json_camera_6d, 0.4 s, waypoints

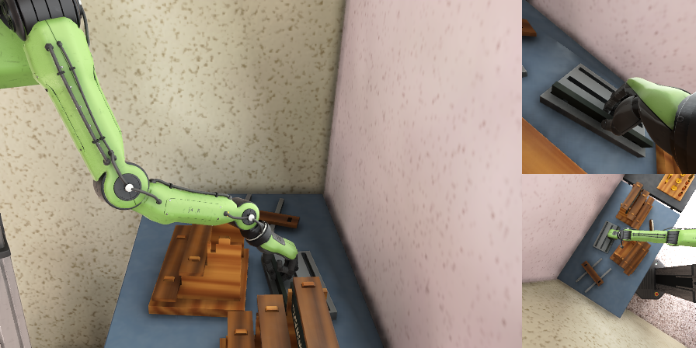R 45 256 1197, -5 90 43, 98 -3 17, 6, tips 15 34 124, 24 55 125, 6 55 125, -10 40 61. Base. Camera 800, 4 -90 -44
{"arm": {"position": [0.045, 0.256, 1.197], "rotation": [-0.170, -0.434, 0.885, 0.984, -0.033, 0.173], "gripper": 0.006, "thumb": [0.015, 0.034, 0.124], "index": [0.024, 0.055, 0.125], "middle": [0.006, 0.055, 0.125], "ring": [-0.010, 0.040, 0.061]}, "base": [0.000, 0.000, 0.000]}

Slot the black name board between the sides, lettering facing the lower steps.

{"arm": {"position": [0.045, 0.254, 1.195], "rotation": [-0.172, -0.423, 0.889, 0.985, -0.045, 0.169], "gripper": 0.000, "thumb": [0.017, 0.055, 0.116], "index": [0.022, 0.045, 0.121], "middle": [0.005, 0.045, 0.120], "ring": [-0.010, 0.041, 0.057]}, "base": [0.000, 0.000, 0.000]}
